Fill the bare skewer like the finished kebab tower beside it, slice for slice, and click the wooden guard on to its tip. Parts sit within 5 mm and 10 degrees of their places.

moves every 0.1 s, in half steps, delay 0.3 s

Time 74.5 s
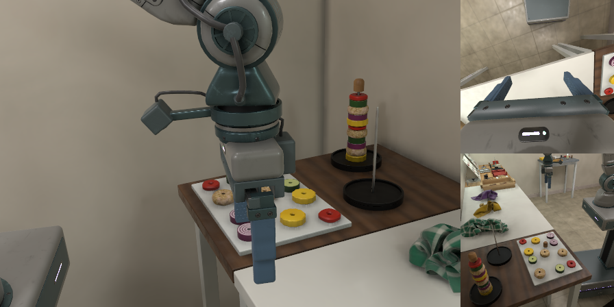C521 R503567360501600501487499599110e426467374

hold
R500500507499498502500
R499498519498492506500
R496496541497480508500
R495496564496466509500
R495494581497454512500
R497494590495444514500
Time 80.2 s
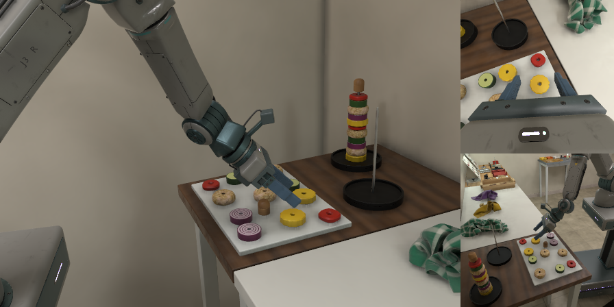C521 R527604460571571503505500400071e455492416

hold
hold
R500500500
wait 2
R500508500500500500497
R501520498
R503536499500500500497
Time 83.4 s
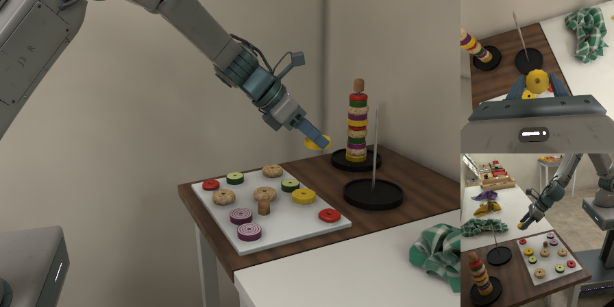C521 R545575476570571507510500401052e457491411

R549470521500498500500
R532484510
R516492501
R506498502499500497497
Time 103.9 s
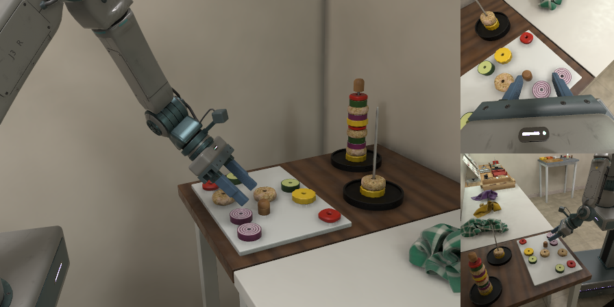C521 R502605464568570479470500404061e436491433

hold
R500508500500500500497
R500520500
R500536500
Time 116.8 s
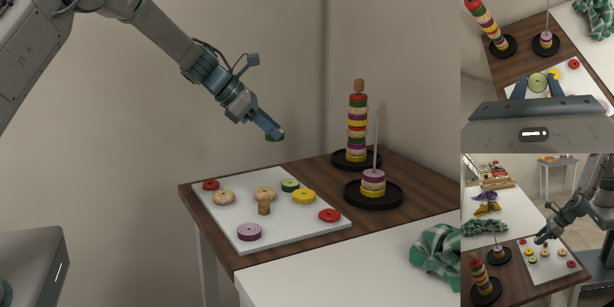C521 R527580495571571501501500400042e443494431

R594452465500490500500
R591460473500492500500
R586468481
R567478490
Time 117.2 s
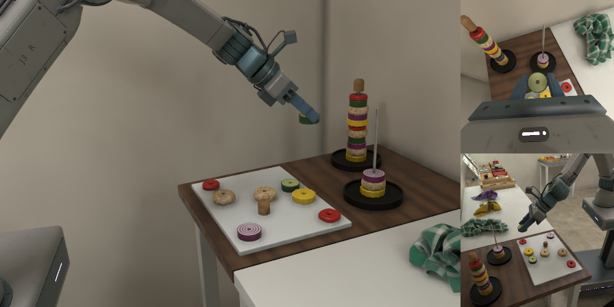C521 R546569487570571507510500401042e452493422

R547486498
R524492500
R509498501
hold
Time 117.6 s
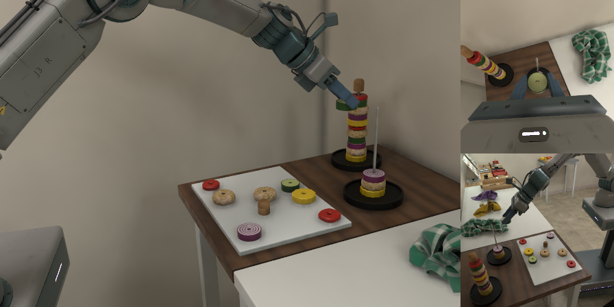C521 R562563484570571509513500401042e461500419

hold
R511500502
R524500504
R540502505
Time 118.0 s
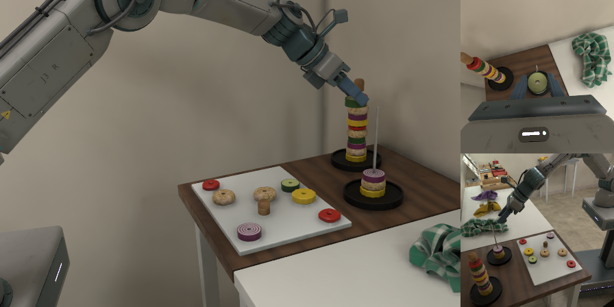C521 R564562484570571509513500401042e461501419

R550500505
R545500504
R534502504
R518504502
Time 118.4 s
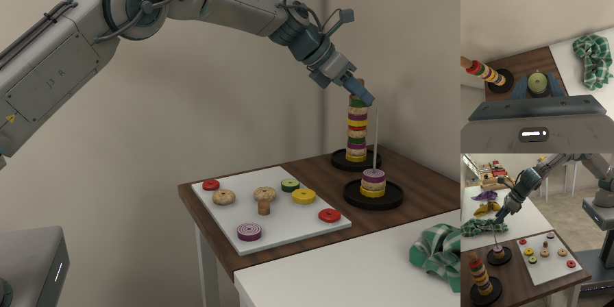C521 R570562485570571509513500401042e466508421

R508508503
R502516501
R500524500
R500536500
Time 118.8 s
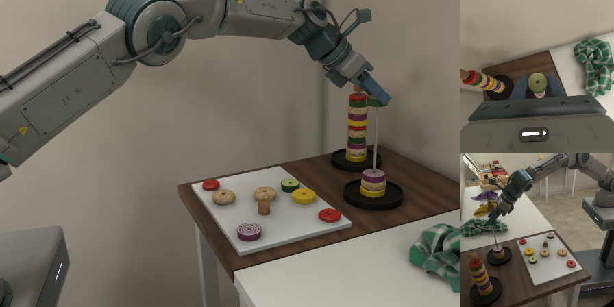C521 R576563486570571509513500401042e469514422

R500548500
R500572500
R498590499
R498604499
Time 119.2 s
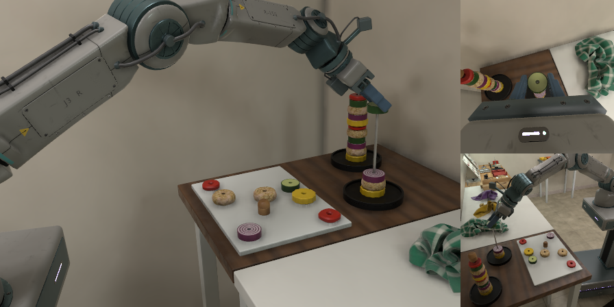C521 R576569486570571509513500401042e470516423

R498600499500498500500
R498586499
R500568500
R500546500
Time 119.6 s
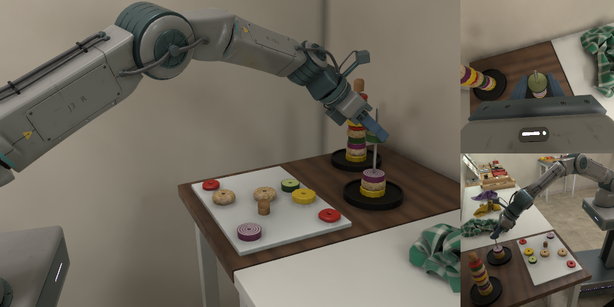C521 R576588486570571509513500401042e472522426

R499530497
R500510500
hold
R500500500
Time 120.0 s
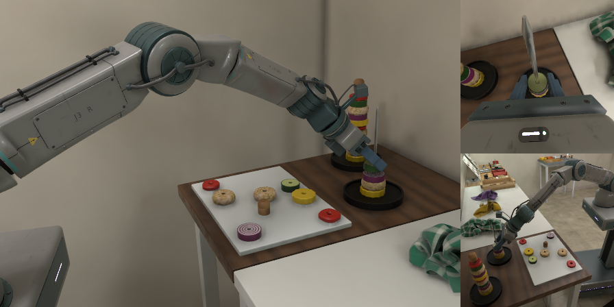C521 R576601486570571510514500401042e472527428

hold
R499500497500500500527
hold
R500500500
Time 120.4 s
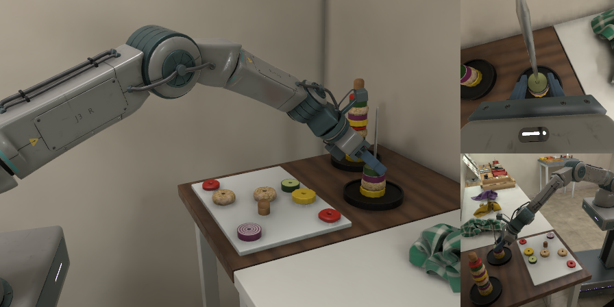C521 R576602486570571510514500401042e472527428

hold
R497500501
R487498498
R473496496
R445494496
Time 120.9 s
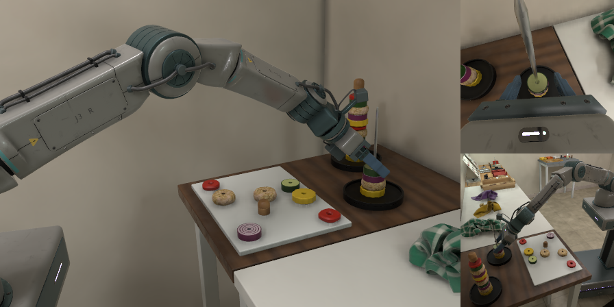C521 R576602486570571510514500401069e472527428

R419494498500502500500
R397494498500508500500e434428525
R389498496500514500500e427438532
R386500497499522502500e422452539
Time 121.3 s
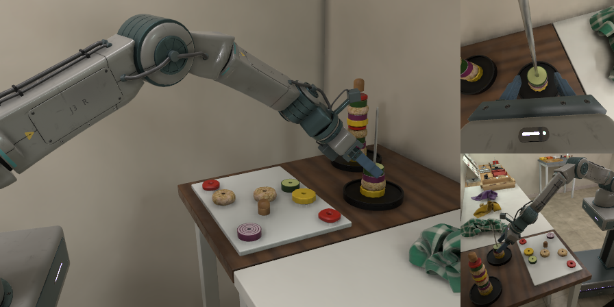C521 R568602485570571510514500401069e465517431

R385502501499528502500e426466541
R384506503500532500500
R387510503500532500500
R396512504500528500500
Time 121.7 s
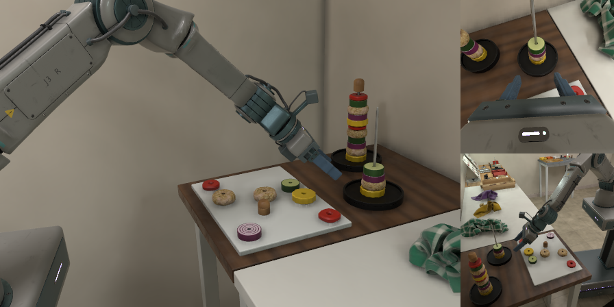C521 R545601485571571502502500400069e449506438

R410514504499520502500
R434512504497512501500
R458508501
R480504501
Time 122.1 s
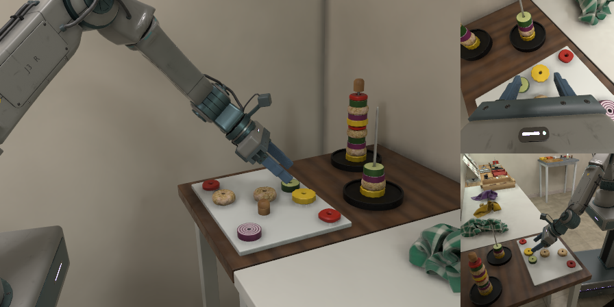C521 R522603486570571488482501402069e437503444

hold
hold
hold
R500510500500500500497
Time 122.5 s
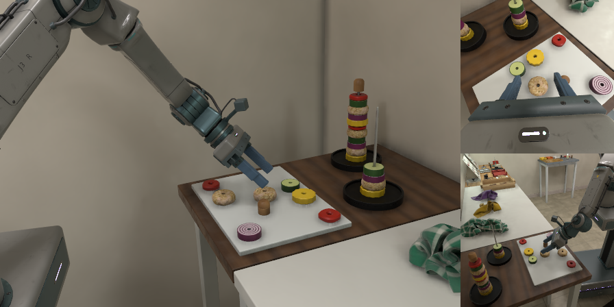C521 R515605486569571485479500402069e435502445

R500522500500500500496
R500536500
R500544500500500500497
R500538500
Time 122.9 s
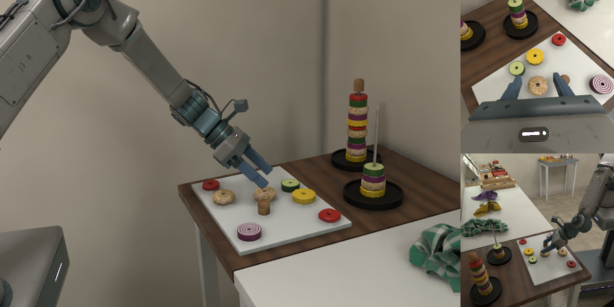C521 R515607486569571485478500402065e435504446

R500526500500498500497
R500510500
R501504498500500500497
hold
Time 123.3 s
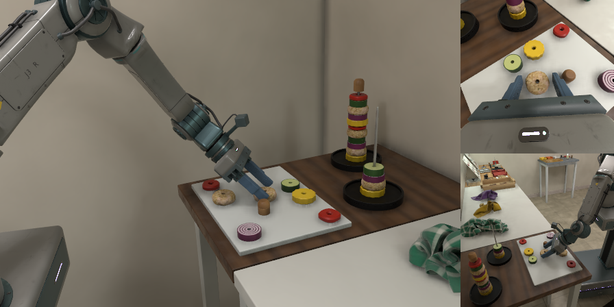C521 R515614486569571485479500402059e436508449

R500500500502500501497
hold
R500500500500500500497
hold
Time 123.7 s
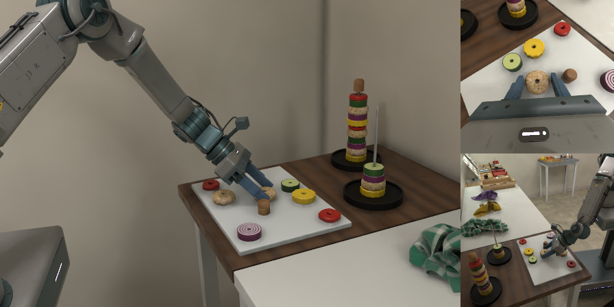C521 R515615486569571485479500402053e436509449

R500498500
R501490498
R503478499500500500497
R508456498500500500496
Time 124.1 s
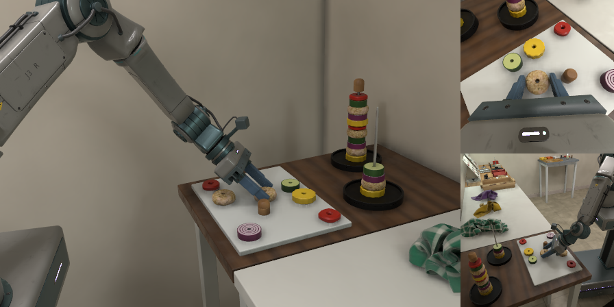C521 R515615486569571485479500402051e436509449

R518436498500500500509
R532420495500496500509
R545414494500490500500
R555414494500484500500
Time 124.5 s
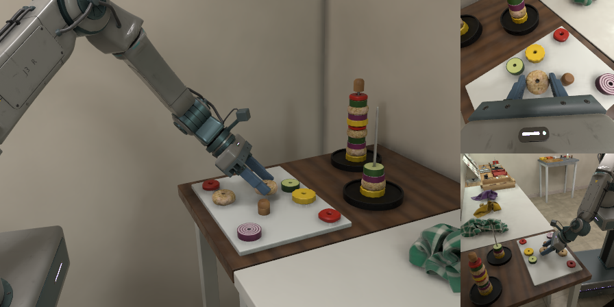C521 R517607486569571485479500402049e436504445

R562418494500482500500
R567422495500480500500
R571424492500478500500
R574428495501476498500
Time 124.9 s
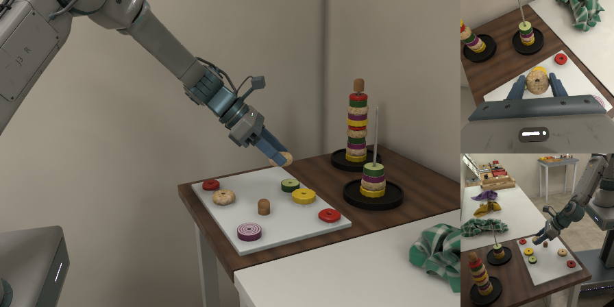C521 R528589485570571492489500401050e440496436

R578432495501478498500
R582438498500480500500
R582442498500484500500
R576452499500490500500
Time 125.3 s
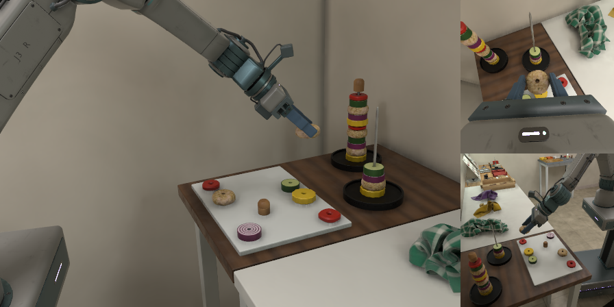C521 R543574484571571503505500400050e447492426

R568464500500494500500
R549480502
R530490501
R513494502
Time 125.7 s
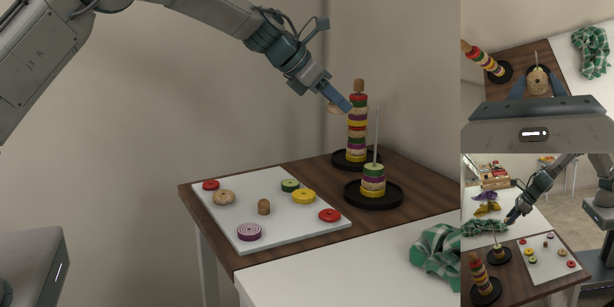C521 R559564484570571509513500401050e457497420

hold
hold
hold
R511498502
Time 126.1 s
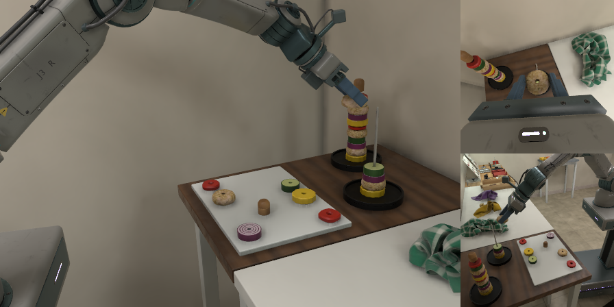C521 R563562484570571509513500401050e459500420

R525500505
R543502505
R553502504
R548500504
R535502505
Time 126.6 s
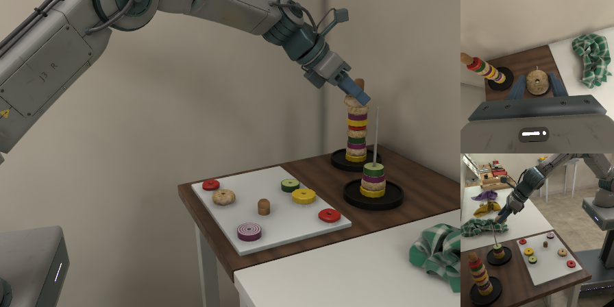C521 R566562485570571509513499401050e463504421

R519504504501500498500
R509508501
R503514499
R500522500
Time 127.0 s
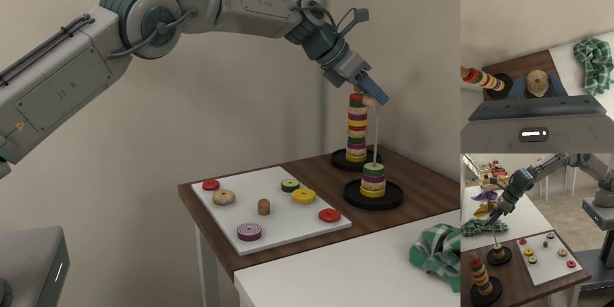C521 R575563486570571509513500401050e468513423

R499534502
R498546499
R498566499
R500582500
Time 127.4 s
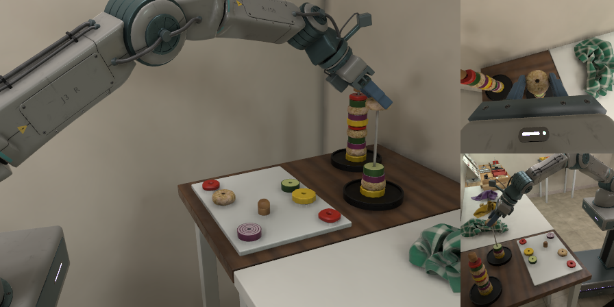C521 R576566486570571509513500401050e469514424

R500592500
R500590500
R498576499
R498560499
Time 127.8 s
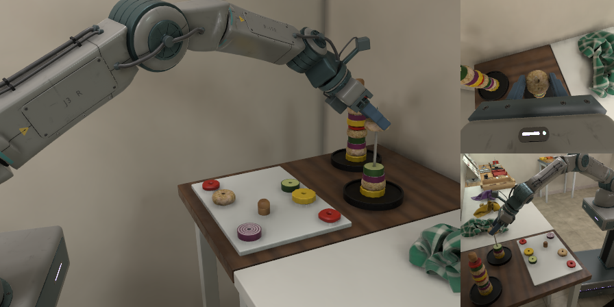C521 R576581486570571509513500401050e470519426

R500540500
R500524500
R500510500
hold
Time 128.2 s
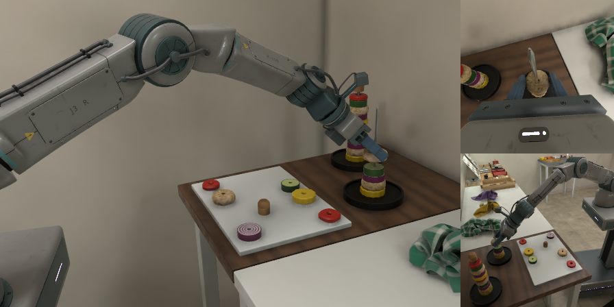C521 R576596486570571509513500401050e471524428

hold
R498502499500500500513
hold
hold
